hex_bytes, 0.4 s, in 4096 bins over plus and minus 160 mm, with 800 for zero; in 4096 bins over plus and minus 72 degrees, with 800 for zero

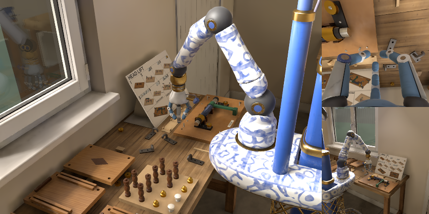R 48 793 1355, 0 100 1, -90 0 -44, 27, tips 0 -22 146, 18 10 146, -19 11 146. Base. Camera 893, -2 47 88, 100 5 0

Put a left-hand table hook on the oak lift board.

7C3AE293A80180B645D9B80082280D7E97FC8038237ED804800800800
